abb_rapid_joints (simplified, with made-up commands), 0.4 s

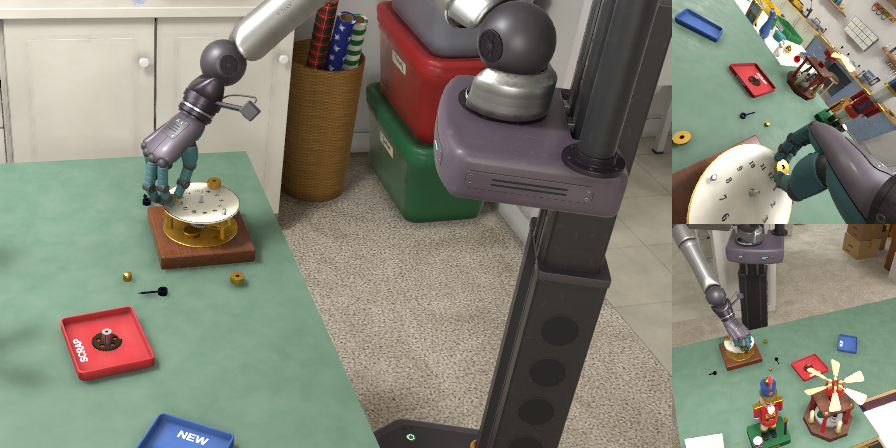R joints 49 79 55 94 125 -20 147, 571 15 97, 0 0 -100, 63 78 0, 13, tips 12 32 123, 24 57 124, 7 63 126, -11 43 55, -22 42 51. Torso joints 846. Base. Camera 260 1416 977, 2 -84 -54, -99 -9 11
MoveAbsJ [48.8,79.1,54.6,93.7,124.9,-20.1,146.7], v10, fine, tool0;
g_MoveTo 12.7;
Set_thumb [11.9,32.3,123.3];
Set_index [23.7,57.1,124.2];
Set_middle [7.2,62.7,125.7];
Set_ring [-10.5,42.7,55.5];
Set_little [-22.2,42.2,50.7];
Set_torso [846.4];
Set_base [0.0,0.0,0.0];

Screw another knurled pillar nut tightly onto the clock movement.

MoveAbsJ [48.4,78.1,53.7,94.0,124.5,-18.7,148.4], v10, fine, tool0;
g_MoveTo 0.0;
Set_thumb [12.8,31.4,123.4];
Set_index [23.9,59.0,124.8];
Set_middle [7.4,64.0,126.0];
Set_ring [-10.8,42.9,55.2];
Set_little [-21.8,42.2,50.6];
Set_base [0.0,-0.1,0.0];
